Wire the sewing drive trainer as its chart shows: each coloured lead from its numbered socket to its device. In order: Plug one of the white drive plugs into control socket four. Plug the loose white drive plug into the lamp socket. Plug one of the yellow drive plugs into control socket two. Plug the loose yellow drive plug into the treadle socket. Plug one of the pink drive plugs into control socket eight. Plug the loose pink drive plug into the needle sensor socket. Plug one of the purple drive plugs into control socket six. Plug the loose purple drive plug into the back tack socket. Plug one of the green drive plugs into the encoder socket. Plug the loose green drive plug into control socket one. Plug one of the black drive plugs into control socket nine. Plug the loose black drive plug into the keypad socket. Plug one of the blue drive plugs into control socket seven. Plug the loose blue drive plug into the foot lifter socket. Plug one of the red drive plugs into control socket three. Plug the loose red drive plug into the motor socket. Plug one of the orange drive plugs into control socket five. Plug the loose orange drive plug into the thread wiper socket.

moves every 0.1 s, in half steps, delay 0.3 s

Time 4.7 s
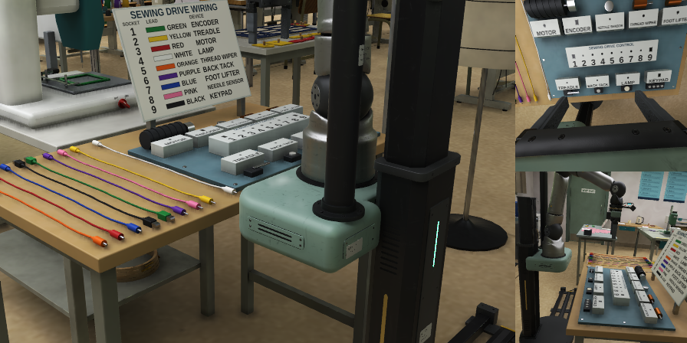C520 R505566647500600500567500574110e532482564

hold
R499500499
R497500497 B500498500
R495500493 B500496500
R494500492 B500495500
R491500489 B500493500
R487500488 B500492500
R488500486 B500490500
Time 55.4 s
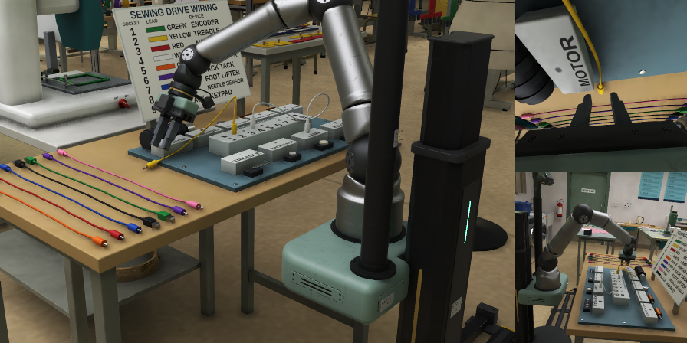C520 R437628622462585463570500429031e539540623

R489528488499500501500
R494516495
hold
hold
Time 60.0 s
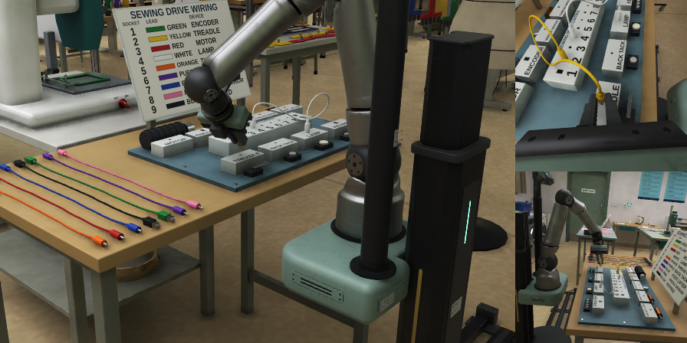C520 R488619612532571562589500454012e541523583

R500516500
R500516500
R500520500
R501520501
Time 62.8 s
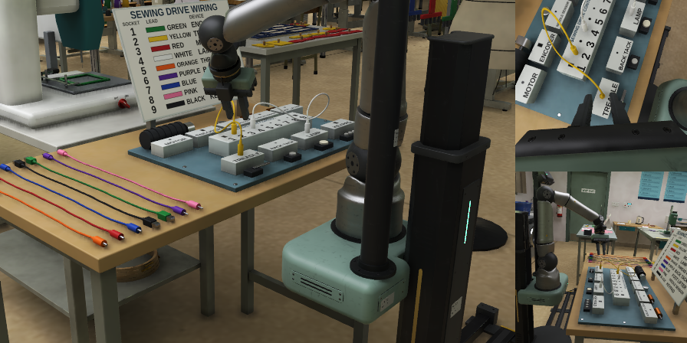C520 R486603611517589542595496470028e557521559

R491458486471482506500
R488462484469482505500
R485468478469482505500
R480472471470480503500
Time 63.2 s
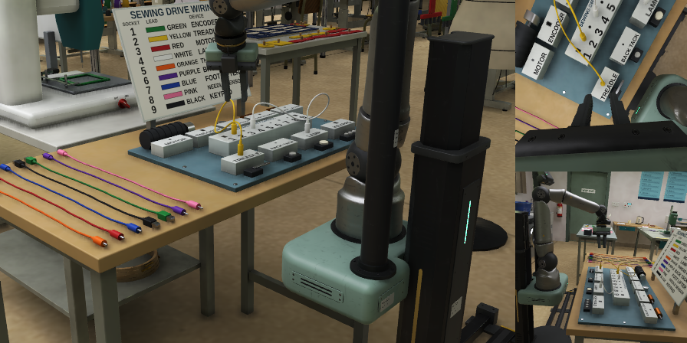C520 R485592608506597521599497485028e561522554

R473480465470480500500
R468488461470480500500
R465500452472478499500
R463510448473476497500
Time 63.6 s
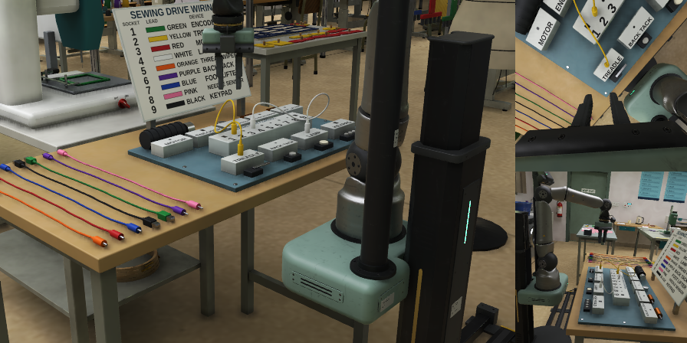C520 R481585603502600499600498501028e560522559

R463522451474476493500
R465532452475474491500
R465542455477474493500
R466548456477474493500
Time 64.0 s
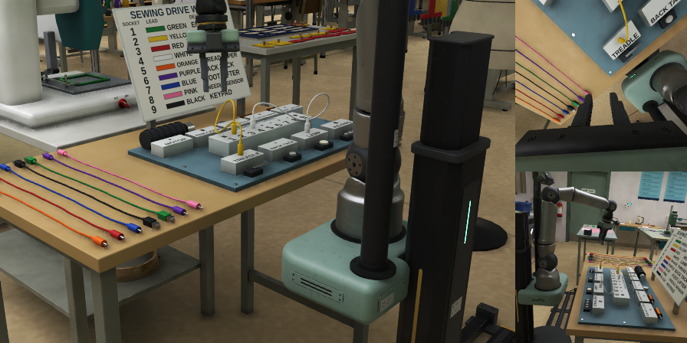C520 R473586592506597478598498519028e554521569

R471554458478472491500
R474558460480472490500
R472562462482472490500
R471564463482472490500
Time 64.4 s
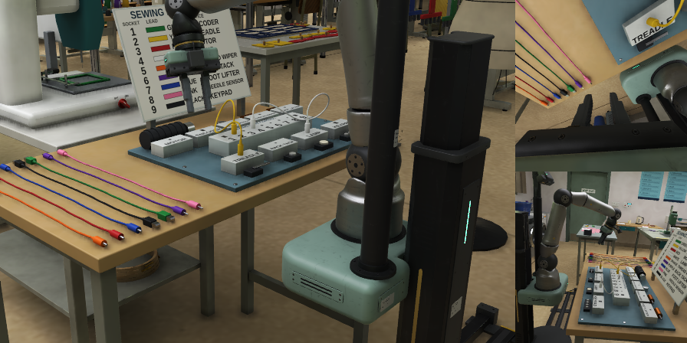C520 R465596582519591464592497539028e543523582

R474564463482472490500
R475562465481472491500
R477556469483476492500e429550541
R479546476487480494500e439548532
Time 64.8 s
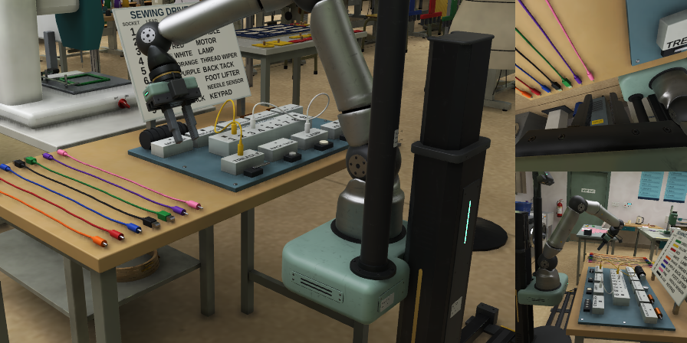C520 R459610574535583457581496559028e527530594

R486532482491486495500
R492520488494490497500
R497510495
hold
